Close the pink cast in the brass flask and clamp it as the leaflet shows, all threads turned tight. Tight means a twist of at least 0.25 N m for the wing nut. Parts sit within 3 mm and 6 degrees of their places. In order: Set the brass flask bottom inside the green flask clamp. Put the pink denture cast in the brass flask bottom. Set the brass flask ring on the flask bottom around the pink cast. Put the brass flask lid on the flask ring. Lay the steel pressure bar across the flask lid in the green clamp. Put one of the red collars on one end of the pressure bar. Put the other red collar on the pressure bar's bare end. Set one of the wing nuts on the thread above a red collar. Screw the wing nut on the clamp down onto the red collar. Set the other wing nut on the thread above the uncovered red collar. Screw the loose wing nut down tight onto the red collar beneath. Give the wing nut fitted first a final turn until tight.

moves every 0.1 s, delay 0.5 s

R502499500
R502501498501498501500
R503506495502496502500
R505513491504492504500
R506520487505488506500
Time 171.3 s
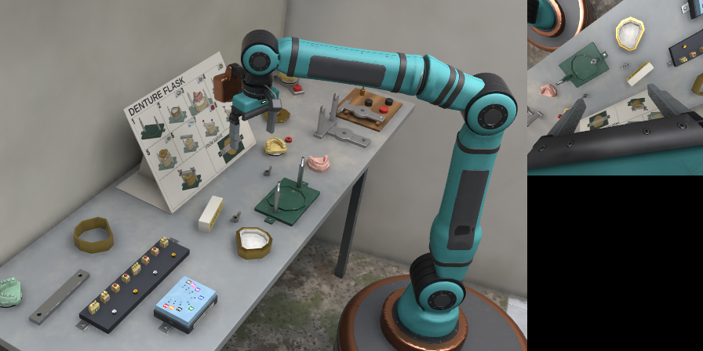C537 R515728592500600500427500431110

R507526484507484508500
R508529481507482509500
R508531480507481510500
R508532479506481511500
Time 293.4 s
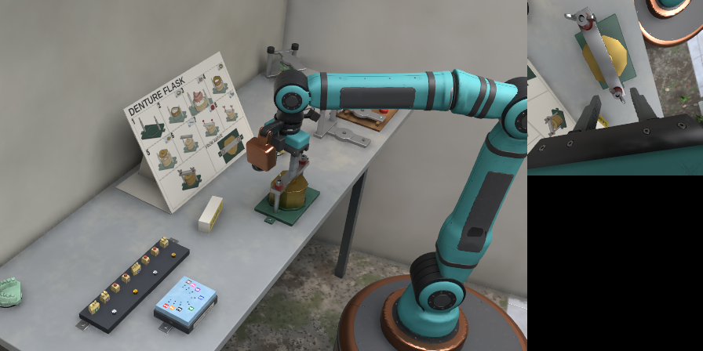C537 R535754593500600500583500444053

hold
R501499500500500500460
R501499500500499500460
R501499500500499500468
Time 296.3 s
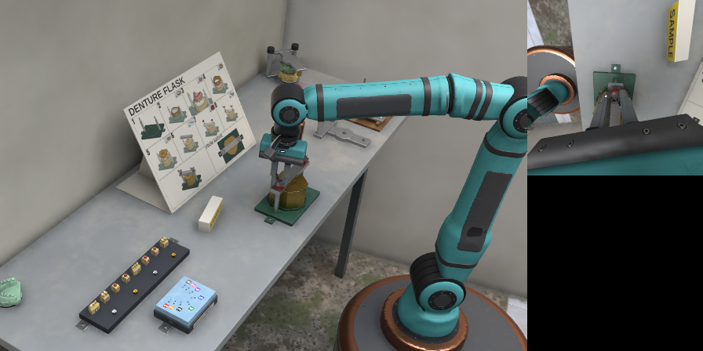C537 R535760592500600500409500541018

hold
hold
R501499500500505500527
hold
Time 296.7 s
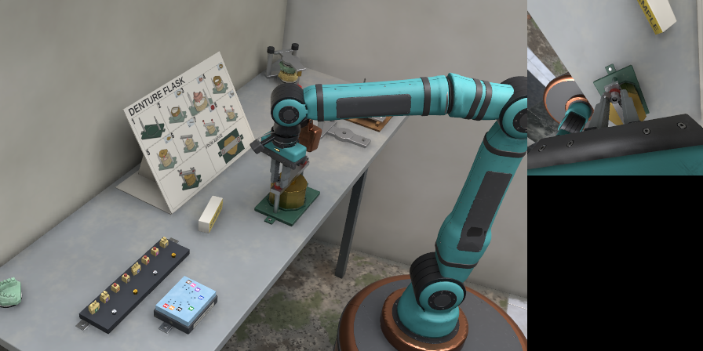C537 R535760592500600500426500567021

hold
hold
hold
hold
R502489499500501501500
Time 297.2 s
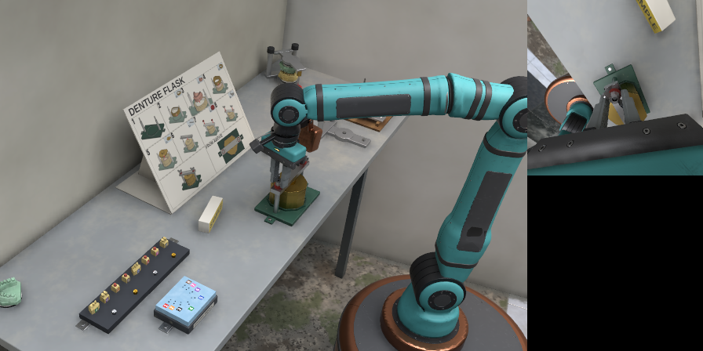C537 R535760592500600500427500568044

R504479499500500503500
R508465499500500507500
R512457500500500512500
R516453500500500516500
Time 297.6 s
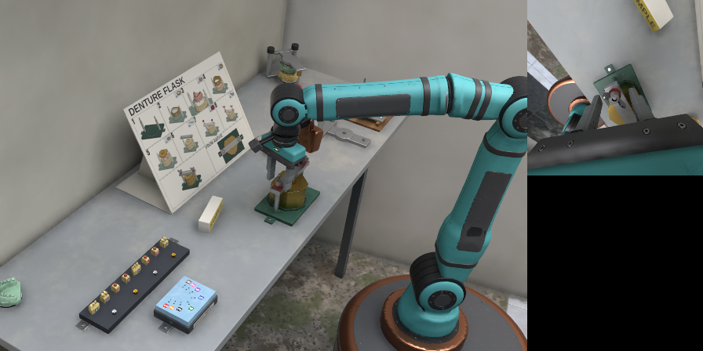C537 R535760592500600500429500570049

R519455500500500520500
R521459500500500522500
R522463500500500522500
R521466499500500521500
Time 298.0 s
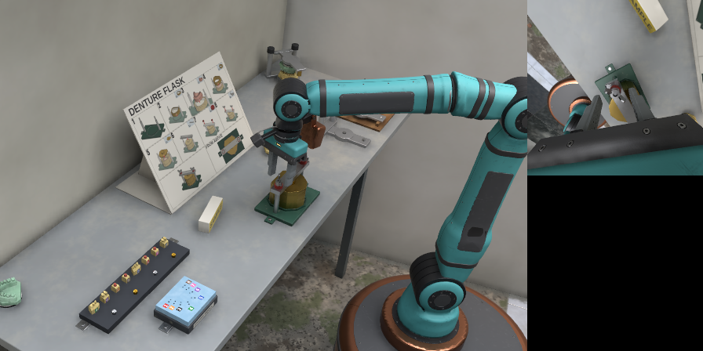C537 R536753592496600500429497570049

R519470499501500520500
R516476499501500517500
R512482500501500513500
R508489499
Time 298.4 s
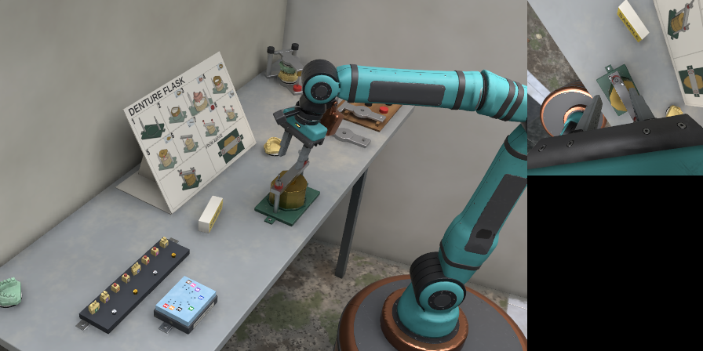C537 R542739592474597500431482570049

hold
hold
hold
hold
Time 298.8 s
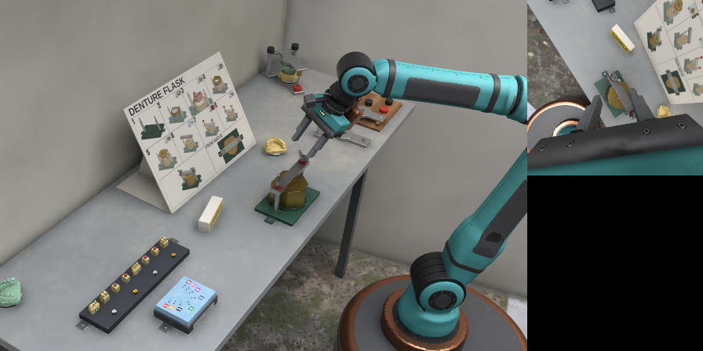C537 R548730592454589500437467570049

hold
hold
hold
hold
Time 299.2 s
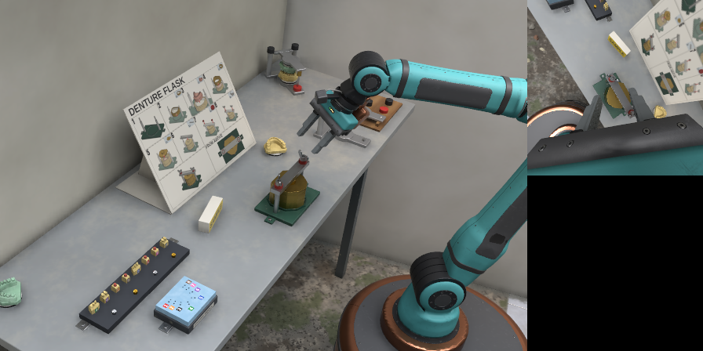C537 R549728592450587500438464570049

hold
hold
hold
hold
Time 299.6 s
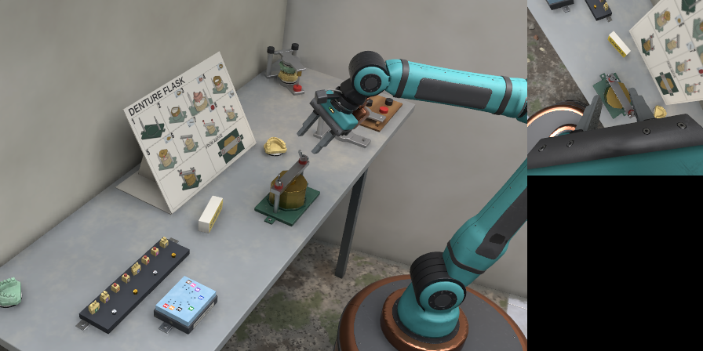C537 R549728592450587500438464570049

hold
hold
hold
hold
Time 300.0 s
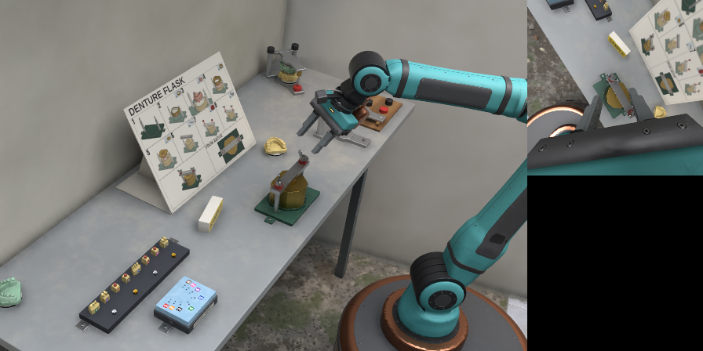C537 R549728592450587500438464570049

done
